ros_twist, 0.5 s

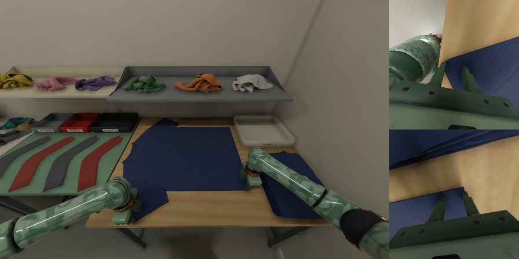R 452 -255 14, 1 0 -100, -100 0 -1, 40. L 320 252 14, 0 -1 -100, 100 0 0, 40. Base. Head 0 40. Camera 131 0 641, 77 0 -64, 0 -100 0

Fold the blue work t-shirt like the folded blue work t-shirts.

right_twist: {linear: {x: -0.001, y: 0.000, z: 0.000}, angular: {x: 0.00, y: 0.00, z: 0.00}}
right_gripper: {position: 0.034}
left_twist: {linear: {x: 0.000, y: 0.000, z: -0.001}, angular: {x: 0.01, y: 0.01, z: 0.02}}
left_gripper: {position: 0.030}
cmd_vel: {linear: {x: 0.000, y: 0.000}, angular: {z: 0.000}}
head: {pan: 0.00, tilt: 0.00}
